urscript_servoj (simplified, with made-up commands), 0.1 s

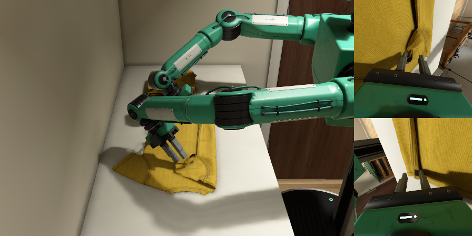R joints 93 4 -120 57 -40 102 -49, 573 -30 41, -71 -5 -70, 70 5 -71, 32. L joints 93 21 -117 60 -65 113 -78, 614 250 43, -65 28 -71, -65 29 71, 32. Torso joints 554. Base. Camera 492 1264 862, 11 -83 -54, -99 -12 -1
right: servoj([1.6228, 0.0759, -2.0860, 0.9928, -0.7019, 1.7750, -0.8604])
right: rq_move(180)
left: servoj([1.6183, 0.3679, -2.0437, 1.0537, -1.1372, 1.9654, -1.3613])
left: rq_move(182)
set_torso([0.554])
set_base([0.000, 0.000, 0.0000])

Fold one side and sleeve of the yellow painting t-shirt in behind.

right: servoj([1.6128, 0.0482, -2.0827, 0.9146, -0.7075, 1.8147, -0.8889])
left: servoj([1.6104, 0.3303, -2.0406, 0.9811, -1.1428, 1.9848, -1.3938])
set_base([0.000, 0.000, -0.0005])
